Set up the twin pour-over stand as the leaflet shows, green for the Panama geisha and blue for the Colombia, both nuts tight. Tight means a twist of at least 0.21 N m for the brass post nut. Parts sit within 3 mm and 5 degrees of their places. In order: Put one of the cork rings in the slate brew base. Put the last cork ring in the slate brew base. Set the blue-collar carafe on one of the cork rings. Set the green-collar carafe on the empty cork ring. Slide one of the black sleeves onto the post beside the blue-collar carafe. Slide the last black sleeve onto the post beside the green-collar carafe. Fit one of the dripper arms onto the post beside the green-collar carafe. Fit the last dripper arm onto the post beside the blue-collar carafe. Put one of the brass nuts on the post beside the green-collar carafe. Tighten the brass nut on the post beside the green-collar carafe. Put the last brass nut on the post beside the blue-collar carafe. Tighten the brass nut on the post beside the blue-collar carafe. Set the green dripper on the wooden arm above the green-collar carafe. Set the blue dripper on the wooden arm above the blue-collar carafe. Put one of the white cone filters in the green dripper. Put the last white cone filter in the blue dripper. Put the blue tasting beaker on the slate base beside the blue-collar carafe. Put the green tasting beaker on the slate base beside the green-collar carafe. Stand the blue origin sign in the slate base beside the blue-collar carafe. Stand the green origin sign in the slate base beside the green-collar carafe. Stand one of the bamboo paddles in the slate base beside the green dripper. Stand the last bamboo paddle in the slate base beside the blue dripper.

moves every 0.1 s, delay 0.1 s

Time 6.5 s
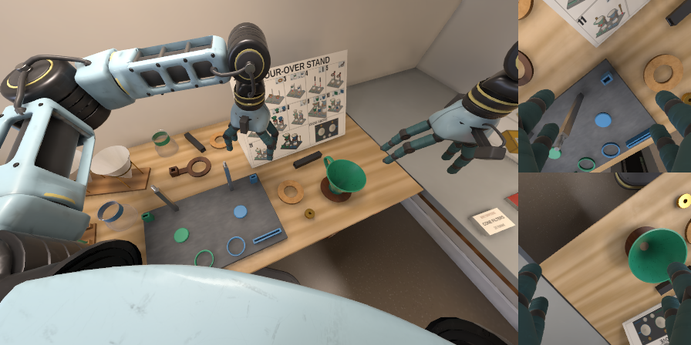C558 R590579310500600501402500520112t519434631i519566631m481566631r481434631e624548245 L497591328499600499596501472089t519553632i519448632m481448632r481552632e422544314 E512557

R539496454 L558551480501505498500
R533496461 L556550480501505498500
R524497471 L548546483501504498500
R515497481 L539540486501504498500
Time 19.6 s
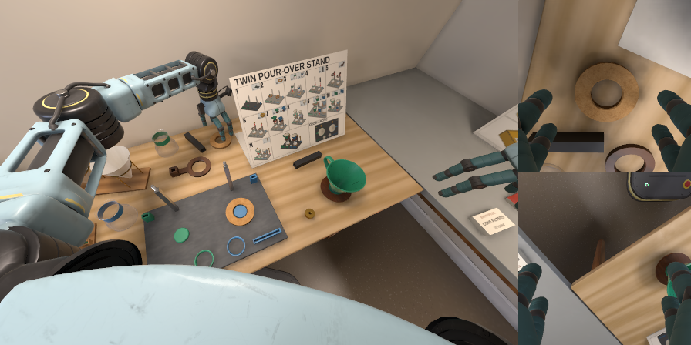C558 R607577291500600500402500519112t519434631i519566631m481566631r481434631e627546221 L459620378500600499572499431096t519556631i519444631m481444631r481556631e420555313 E512557

L500512498
L500522497
L500529497501500500500
L500530498
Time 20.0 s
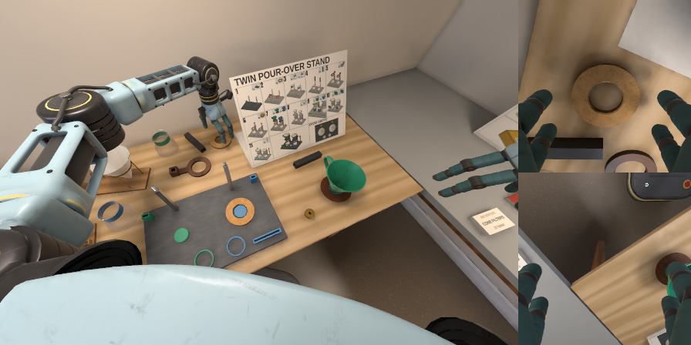C558 R607577291500600500402500519112t519434631i519566631m481566631r481434631e627546221 L460625377500600500573500431096t519556631i519444631m481444631r481556631e420557313 E512557

L500527498
L500520498
L499514498
hold
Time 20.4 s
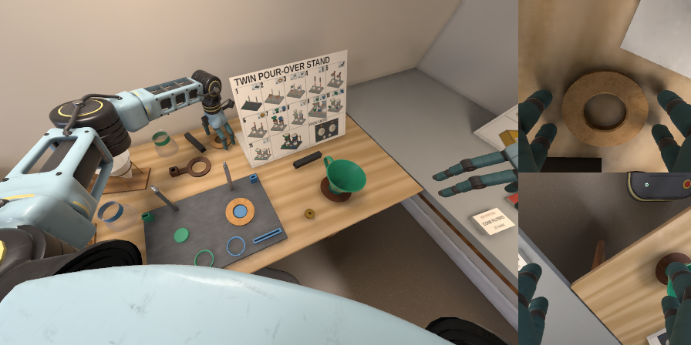C558 R607577291500600500402500519112t519434631i519566631m481566631r481434631e627546221 L460632377500600500572500431096t519556631i519444631m481444631r481556631e421560313 E512557

L499503499
hold
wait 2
Lt499488500i500511500m500511500r500489500
hold
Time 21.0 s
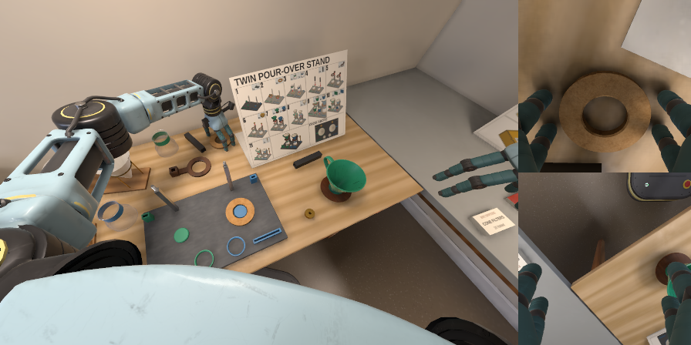C558 R607577291500600500402500519112t519434631i519566631m481566631r481434631e627546221 L460634377500600500572500431096t519556631i519444631m481444631r481556631e421561313 E512557

Lt500488500i500511500m500511500r500489500
Lt500495500i500511500m500511500r500489500
Li500502500m500503500r500497500
Lt500493500i500509500m500510500r500491500
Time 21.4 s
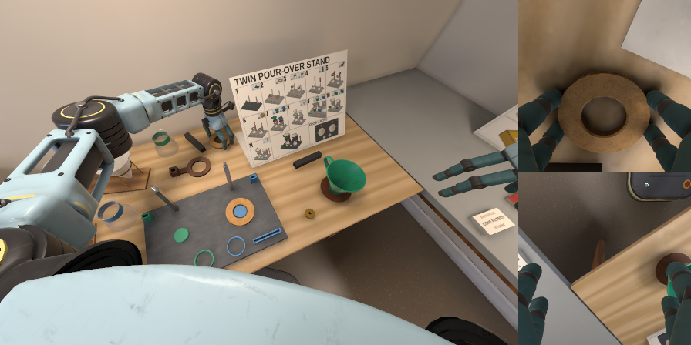C558 R607577291500600500402500519112t519434631i519566631m481566631r481434631e627546221 L460634377500600500572500431076t519546631i519453631m481452631r481547631e421561313 E512557

Lt500488500i500515500m500516500r500484500
Lt500488500i500517500m500518500r500482500
Li500517500m500518500
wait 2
L500495499
L499489498
L497477496
L494464492
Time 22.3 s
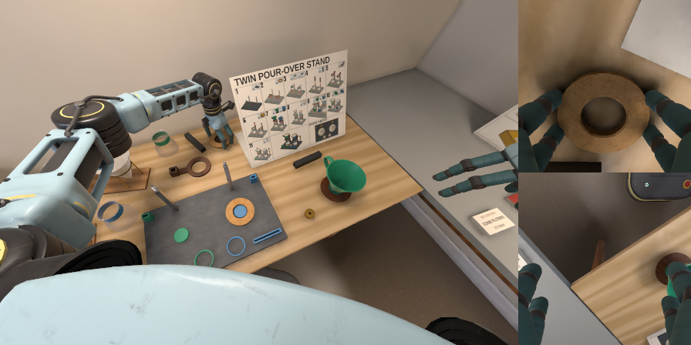C558 R607577291500600500402500519112t519434631i519566631m481566631r481434631e627546221 L460633377500600501572500431074t519544631i519454631m481453631r481545631e421560313 E512557

L488451485
L483443478
L478437472
L476435469
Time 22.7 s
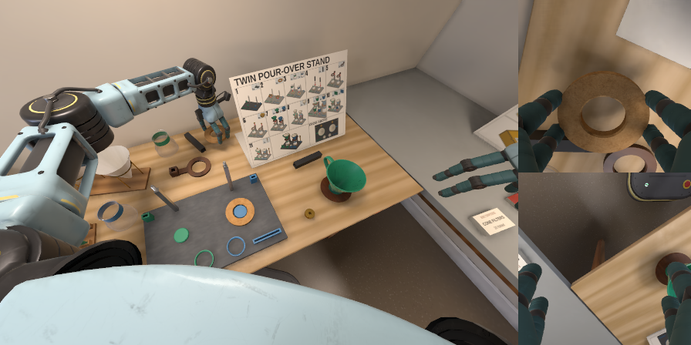C558 R607577291500600500402500519112t519434631i519566631m481566631r481434631e627546221 L457620374500600501572501431074t519544631i519454631m481453631r481545631e413555310 E512557

Re500500502 L474435468e466474479
L475437468
L477443470
L480451474
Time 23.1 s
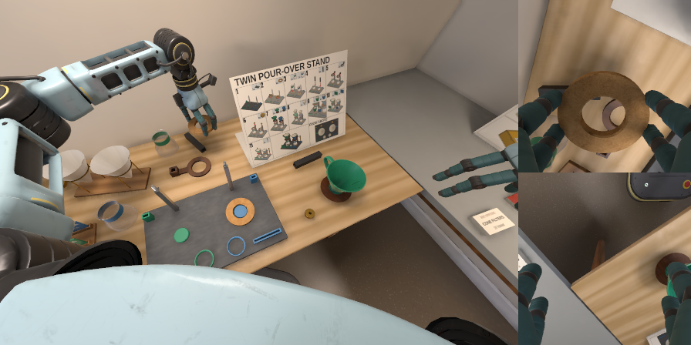C558 R607577291500600500402500519112t519434631i519566631m481566631r481434631e627546221 L450600365500600502572501431074t519544631i519454631m481453631r481545631e402547304 E512557

L485463481
L490475487
hold
L497494496
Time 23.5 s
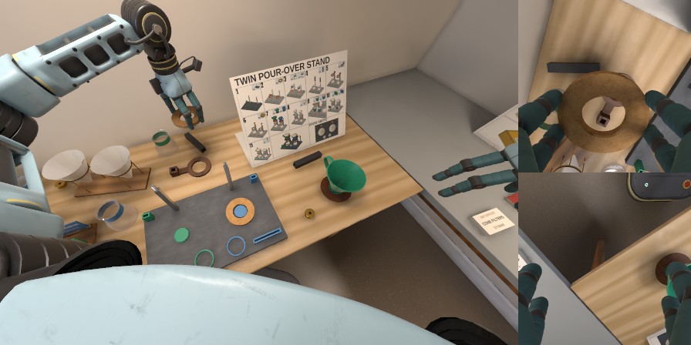C558 R608577291500600500402500519112t519434631i519566631m481566631r481434631e627546221 L445587358500600501572501431074t519544631i519454631m481453631r481545631e396543299 E512557

hold
hold
hold
B499501501
